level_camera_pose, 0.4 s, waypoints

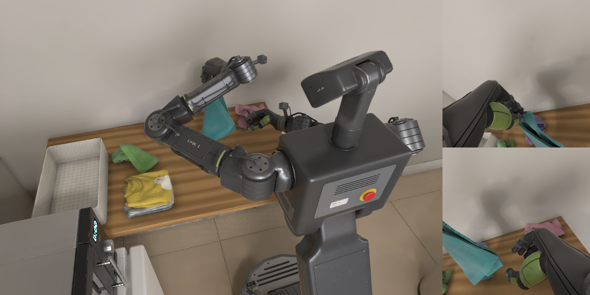R 82 842 974, -89 46 1, 1 0 100, 34, tips 15 24 124, 21 71 125, 4 74 125, -12 72 121, -27 75 109. L -47 639 977, -26 91 34, 56 42 -71, 0, tips 13 -37 126, 21 -51 126, 4 -51 126, -12 -47 122, -28 -49 109. Base. Camera 1863, -2 71 71, 100 3 0
R521710494411546501501500600034t500500500i500500500m500500500r500500500l500500500 L488660494474591534556542429000t500500500i500500500m500500500r500500500l500500500 B500500500

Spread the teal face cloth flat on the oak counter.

R515712493410543494494500600035t500498500i500502501m500498499 Lt504472489i499512495m501507496r500499500
